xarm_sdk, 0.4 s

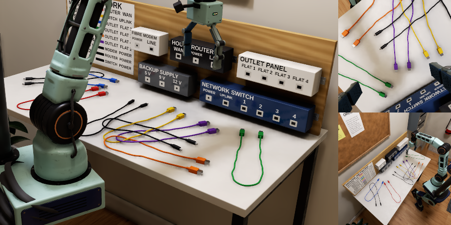R 513 77 1051, 1 0 -100, -1 100 0, 132. Base. Camera -344 -1007 1492, 52 75 -41, 83 -55 4
arm.set_servo_cartesian([512.7, 76.8, 1051.1, -179.8, 0.5, -179.2])
arm.set_gripper_position(813)
base.move(0.0, 0.0, 0.0)

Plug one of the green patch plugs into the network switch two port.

arm.set_servo_cartesian([573.5, 36.2, 1007.1, -180.4, 7.3, -167.6])
arm.set_gripper_position(453)
base.move(0.1, 0.1, 0.0)
